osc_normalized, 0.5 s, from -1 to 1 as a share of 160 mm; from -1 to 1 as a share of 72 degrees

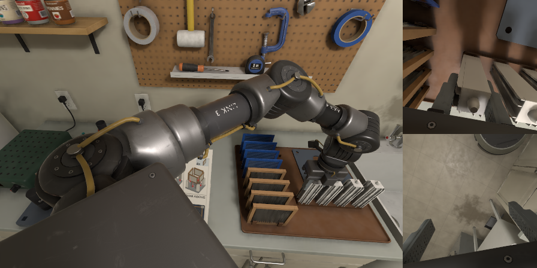R 342 -390 1237, 0 0 -100, 0 100 0, 110. L 624 124 996, 1 0 -100, 77 -64 0, 36. Base. Head 54 43. Camera 99 67 1584, 43 59 -68, 81 -59 0

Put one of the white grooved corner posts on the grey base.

[0.000, 0.000, 0.000, 0.000, 0.000, 0.000, -1.00, 0.005, -0.001, 0.249, 0.000, 0.000, 0.000, 0.56, 0.000, 0.000, 0.000, 0.000, 0.000]
